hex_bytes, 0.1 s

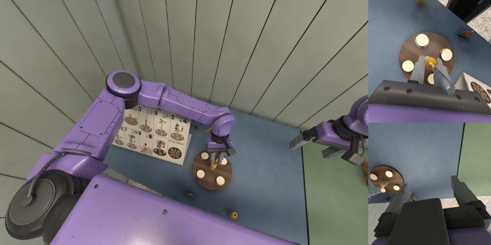R 434 439 184, 0 100 0, 96 0 -29, 94. L 140 587 193, 2 91 -42, -100 0 -5, 24. Base. Head 17 56. Camera 710, 0 83 56, 100 0 0

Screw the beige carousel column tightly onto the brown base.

8008008008008008000007FB7FE80B7E380183EFFF800800800800800
